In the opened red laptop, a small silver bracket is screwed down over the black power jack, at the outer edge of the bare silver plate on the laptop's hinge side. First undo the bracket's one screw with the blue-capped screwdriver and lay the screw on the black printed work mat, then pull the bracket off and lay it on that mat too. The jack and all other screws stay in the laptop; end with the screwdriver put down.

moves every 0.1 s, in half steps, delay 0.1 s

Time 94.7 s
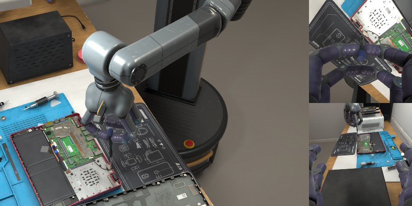C545 R417699544551529419414509449152t522413676i522587676m478587676r478413676e444732668 L493729446509600501402508517004t522512656i522489655m478494654r478507654e565665517

L491506500500444504500i502523484
L498506499500480500500i502523484
L500506500500496500500i502523484
Li502523484
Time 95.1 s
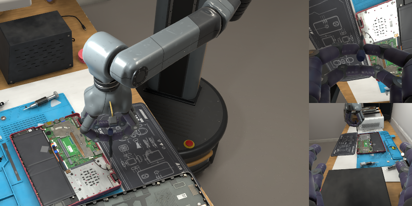C545 R417699544551529419414509449152t522413676i522587676m478587676r478413676e444732668 L491729446505600502402506482004t522512656i522489655m478494654r478507654e565665517

Li502523484
L501506498502494501500i502523484
L495506497501458503500i502523484
L489506494499420506500i502523484
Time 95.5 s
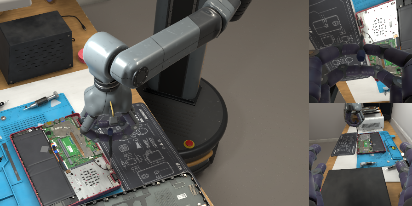C545 R418699544551529419414509449152t522413676i522587676m478587676r478413676e444732668 L491729446505600503402505480004t522512656i522489655m478494654r478507654e565665517

L489506492498406508500i502523484
L490506488498406508500i502523484
L490504488498406508500i502523484
L491504486497406510500i502523484
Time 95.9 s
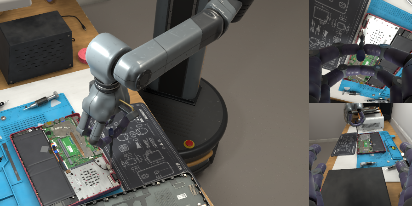C545 R418699544551529419414509449152t522413676i522587676m478587676r478413676e444732668 L488729444497600501442499419004t522512656i522489655m478494654r478507654e566666517

L495504484497406510500i502523484
L499504484498406508500i502523484
L502504483498406508500i502523484e515514497
L504504484497406510500i502523484
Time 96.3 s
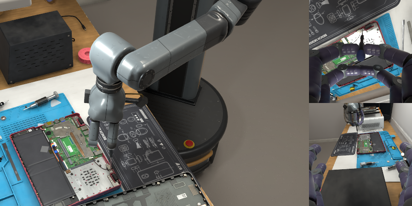C545 R418699544551529419414509449152t522413676i522587676m478587676r478413676e444732668 L487729440493600494511495401004t522512656i522489655m478494654r478507654e569667516

L508504486497406510500i502523484
L510504485498406508500i502523484
L513504489496408507500i502523484
L514504491496410507500i502523484
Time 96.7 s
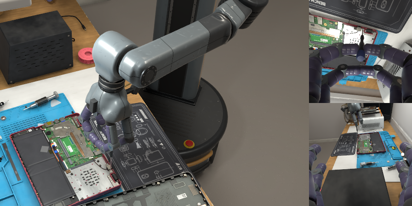C545 R418699544551529419414509449152t522413676i522587676m478587676r478413676e444732667 L488729437493599487568496427004t522512656i522489655m478494654r478507654e573669515

L515504492498408508500i502523484
L514504494498406508500i502523484e501514503
L514504496496418507500i502523484e500528504
L508506498498454504500i502523484e497524505
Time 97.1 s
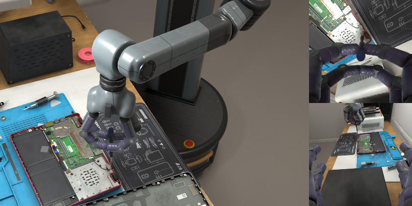C545 R417699544551529419414509449152t522413676i522587676m478587676r478413676e444732667 L491728435499598481600501496004t522512656i522489655m478494654r478507654e574670515

Li502523484
L502506501i502523484
Li502523484
L501504498t500488493i502521485m500516490r500484489
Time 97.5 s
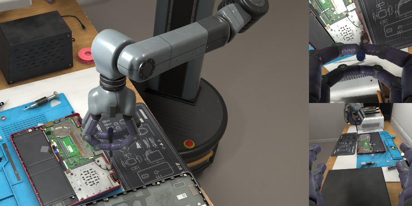C545 R417699544551529419414509449152t522413676i522587676m478587676r478413676e444732667 L492728436500598481600501508004t522512656i522489655m478494654r478507654e574673515

L501498498t500489494i502520487m500514491r500485491
L501492498t500490495i502518488m500513492r500487492
L501482503i502518488m500512493
L497472510498504504500t500491495i502517489r500488493
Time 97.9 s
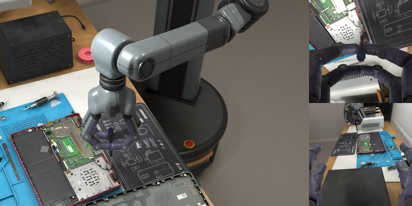C545 R417699544551529419414509449152t522413676i522587676m478587676r478413676e444732667 L492727435500598481600501509004t522513656i522489656m478493654r478507654e574672515

L490468524494514506500i502517489
L482470543494524508500i502516489m500511493
L472482562490532510500i502516489r500489493
L463492578486540513500i502516489
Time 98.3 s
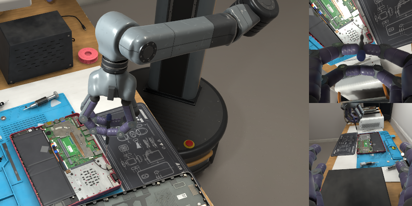C545 R417699544551529419414509449152t522413676i522587676m478587676r478413676e444732667 L490721441494597478600506498004t522513656i522489656m478493654r478507654e581674514

L459502589485546515500i502516489
L457508593483548516500i502516490m500511494
L457514593479546514500i502516490
L458520591477546513500i502516490
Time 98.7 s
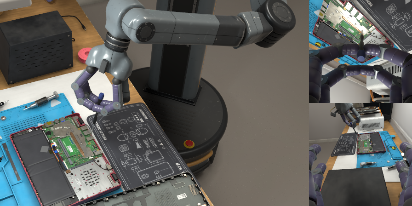C545 R417699544551529419414509449152t522413676i522587676m478587676r478413676e444732667 L479721462472591469590514460004t522513656i522489656m478493654r478507654e594683515

L458524591475544514500i502516490
L457528590473542513500i502516490
L458530588471542512500i502515490
L464532581472538510500i502515490
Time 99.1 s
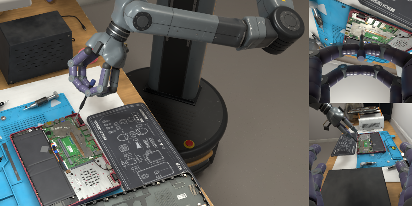C545 R417699544551529419414509449152t522413676i522587676m478587676r478413676e444732667 L470726480455582464573511433004t522513656i522489656m478493654r478507654e604690517

L472536566477528508500i502515490
L479538548483520507500i502516490
L493540530491512504500i502516490
L505540516496506503500i502515490
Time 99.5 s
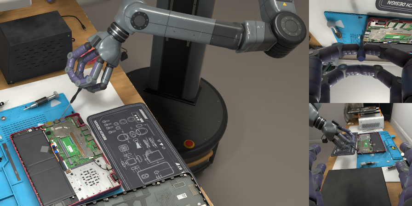C545 R417699544551529419414509449152t522413676i522587676m478587676r478413676e444732667 L463734496441571462554500416004t522513656i522489656m478493654r478507654e608696520

L515538510i502515490
L520534513i502515490e521506507
L522532514i502515490
L522530514i502515490
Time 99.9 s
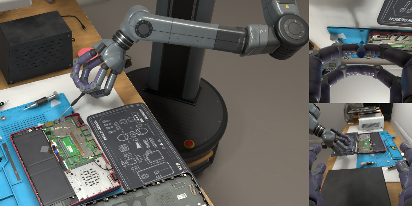C545 R417699544551529419414509449152t522413676i522587676m478587676r478413676e444732667 L466742499440570462553500415004t522513656i522489656m478493654r478507654e612699522

L521532516i502515490
L521534511501500498500i503515490
L518536509i503515490
L513536509i503515490
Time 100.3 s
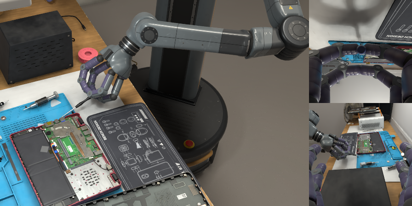C545 R417699544551529419414509449152t522413676i522587676m478587676r478413676e444732667 L471750501440571462553500415004t522513656i522490655m478493654r478507654e617701525

L511534508i503515490
L509530505i503515491
L505522503i503515491e504500502
L502512501i503515491
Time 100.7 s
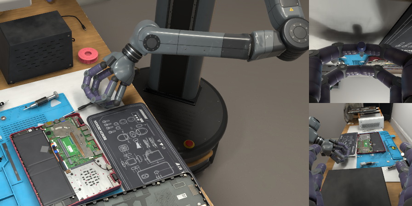C545 R417699544551529419414509449152t522413676i522587676m478587676r478413676e444732667 L473757503440571462553500415004t522513656i522490655m478493654r478507654e619704527

L500504500i503515491
Li503515491
Li503515491
Li503515491
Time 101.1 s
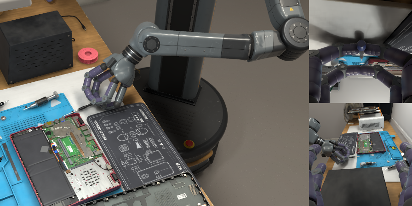C545 R417699544551529419414509449152t522413676i522587676m478587676r478413676e444732667 L473758503440571462553500415004t522513656i522490655m478493654r478507654e619703527

L500500500i503515491
L500504500i503515491
L500506500i503515491
L500506500i503515491
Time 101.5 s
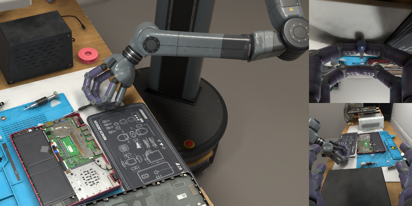C545 R417699544551529419414509449152t522413676i522587676m478587676r478413676e444732667 L473758503440571462553500415004t522513656i522490655m478493654r478507654e619703527

L500508500i503515491
L500500500i503515491
Li503515491
Li503515491
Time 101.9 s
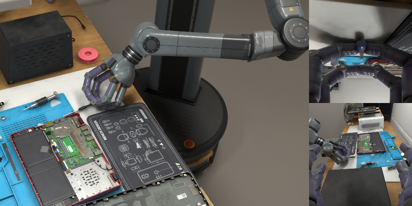C545 R417699544551529419414509449152t522413676i522587676m478587676r478413676e444732667 L473758503440571462553500415004t522513656i522490655m478493654r478507654e619704527

Li503515491
Li503515491
Li503515492
Li503515492
Li503515492
L502500501t500493496i502512493m500509495r500491495
Lt500497498i501505497m500504498r500496498
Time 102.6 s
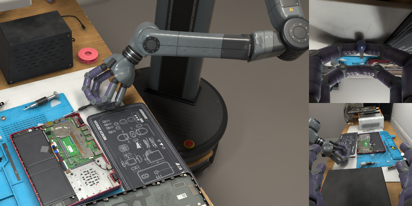C545 R417699544551529419414509449152t522413676i522587676m478587676r478413676e444732667 L473758503440571462553500415004t522513656i522489655m478493654r478507654e619704527

L500500500t500501500i500499500m500499500r500501500
Lt500502500i500498500m500498500r500502500
Lt500503500i500497500m500497500r500503500
Lt500504500i500497500m500497500r500504500
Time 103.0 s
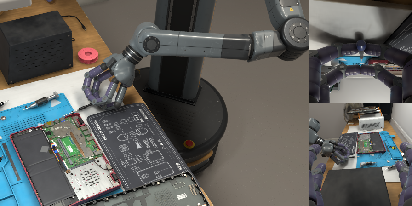C545 R417699544551529419414509449152t522413676i522587676m478587676r478413676e444732667 L474758503440571462553500415008t522514656i522487656m478492655r478509655e619704527

Lt500508501i500493500m500491500r500509500
Lt500508501m500491501r500509501
Lt500507501i500496500
Lt500504500m500496501
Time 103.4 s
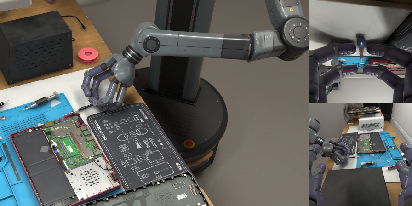C545 R417699544551529419414509449152t522413676i522587676m478587676r478413676e444732667 L474758503440571462553500415018t522520656i522483656m478486655r478514655e619704527

hold
Lt500501499
L500498500t500499499
L500492500t500498499
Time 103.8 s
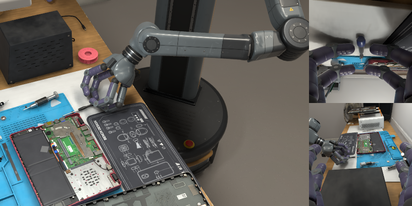C545 R417699544551529419414509449152t522413676i522587676m478587676r478413676e444732667 L474758503440571462553500415025t522524656i522480656m478481656r478519656e619704527

L500482500t500496500
L500470500
L500462500
L500474500t500499500
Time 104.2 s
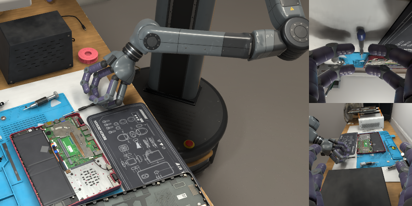C545 R417699544551529419414509449152t522413676i522587676m478587676r478413676e444732667 L473754503440571462553500415021t522521656i522480656m478481656r478519656e619703526

L500490500
L500498500
hold
Lt500497500i500503500m500503500r500497500
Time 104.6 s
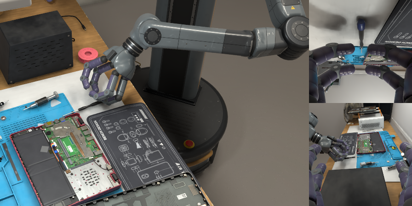C545 R417699544551529419414509449152t522413676i522587676m478587676r478413676e444732667 L473751503440571462553500415021t522520656i522480656m478481656r478519656e619702526

L503494490t500495500i500504500m500504500r500496500
L507488479497504496500t500499500i500501500m500501500r500499500
L513484459494514486500t500497499i500505498m500505498r500495498
L517480439492524477500t500501500i500502500m500501500r500499500
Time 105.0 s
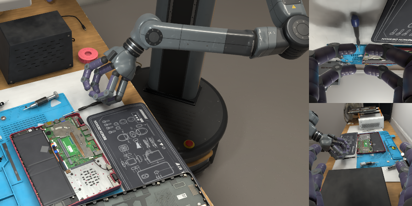C545 R417699544551529419414509449152t522413676i522587676m478587676r478413676e444732667 L474749500441572463551497414015t522517656i522483656m478483656r478516656e620700525

L520478424490534468500t500497499i500506498m500506498r500494498
L522482421488544459500t500499501i500500501m500500501r500501501e474442468
L522486421489550458500t500498499i500503499m500502499r500498499
L519490422490552459500t500500501i500498501m500498501r500502501
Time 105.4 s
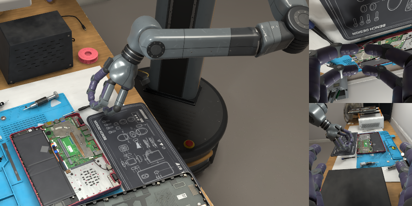C545 R417699544551529419414509449152t522413676i522587676m478587676r478413676e444732667 L479746483452583471521479404009t522515655i522487655m478487655r478513655e616690519

L519494422492552460500m500498501
L520494420493556462500e443456479
L520494420496558464500r500501501e432462482
L521498423498558465500e427470488
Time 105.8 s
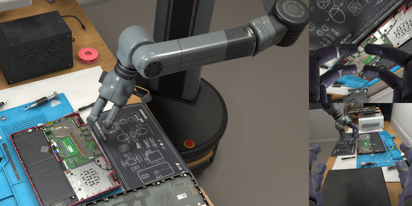C545 R417699544551529419414509449152t522413676i522587676m478587676r478413676e444732667 L483745468467593482479474406010t522515656i522486656m478485655r478514655e605681515

L517506430501556469500e420476494
L515510433502552471500e412480499
L514520444504546475500e412490508
L511524454504540480500
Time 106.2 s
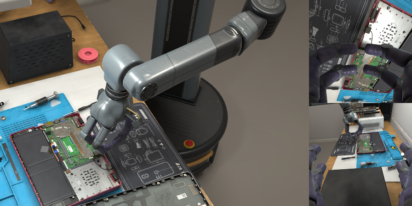C545 R417699544551529419414509449152t522413676i522587676m478587676r478413676e444732667 L488746451487599494432487428011t522515656i522485656m478485656r478515656e587675513

L509530462502536483500
L507532470502528488500
L507534479503520490500
L504526488498510495500
